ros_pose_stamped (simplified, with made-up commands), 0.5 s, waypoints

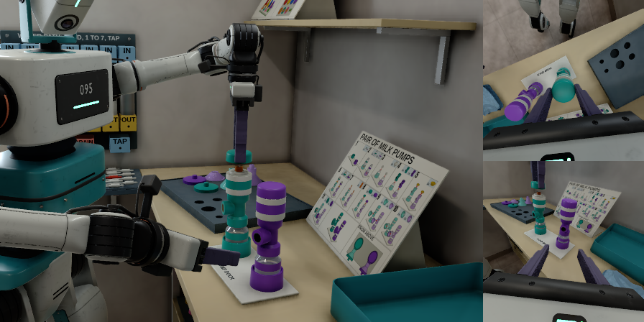R 476 -156 149, 31 86 -41, 94 -34 0, 73. L 440 158 253, 0 0 -100, -30 95 0, 57. Base. Camera 714 -959 529, -23 94 -25, 97 24 3
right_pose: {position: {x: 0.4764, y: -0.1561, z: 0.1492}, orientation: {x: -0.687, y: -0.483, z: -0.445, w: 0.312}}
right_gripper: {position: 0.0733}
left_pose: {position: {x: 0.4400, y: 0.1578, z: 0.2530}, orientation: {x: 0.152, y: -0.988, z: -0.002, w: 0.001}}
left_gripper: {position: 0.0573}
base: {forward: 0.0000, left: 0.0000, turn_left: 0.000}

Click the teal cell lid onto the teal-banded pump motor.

right_pose: {position: {x: 0.4764, y: -0.1559, z: 0.1492}, orientation: {x: -0.687, y: -0.482, z: -0.444, w: 0.313}}
left_pose: {position: {x: 0.4406, y: 0.1586, z: 0.2270}, orientation: {x: 0.152, y: -0.988, z: 0.001, w: 0.003}}
left_gripper: {position: 0.0470}
